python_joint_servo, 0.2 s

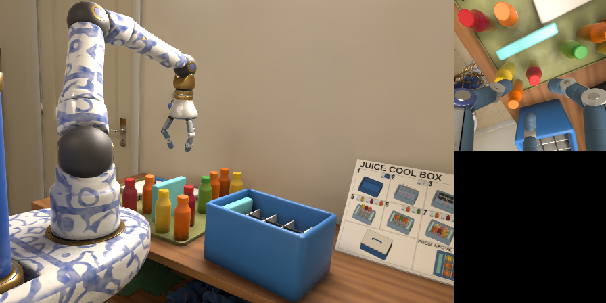R joints -60 31 -65 99 30 69 40, 495 93 271, 1 0 -100, 59 -81 0, 54, tips 0 -35 146, 30 17 147, -30 17 147. Torso joints 585. Base. Camera -398 -620 493, 84 51 -20, 53 -85 6
arm.servo_j([-1.049, 0.547, -1.141, 1.725, 0.531, 1.212, 0.706])
arm.gripper.move(0.054)
arm.move_thumb(0.000, -0.035, 0.146)
arm.move_index(0.030, 0.017, 0.147)
arm.move_middle(-0.030, 0.017, 0.147)
torso.move(0.585)
base.move(0.000, 0.000, 0.000)

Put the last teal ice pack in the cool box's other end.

arm.servo_j([-1.072, 0.588, -1.160, 1.703, 0.571, 1.228, 0.869])
arm.move_index(0.030, 0.018, 0.147)
arm.move_middle(-0.031, 0.018, 0.147)
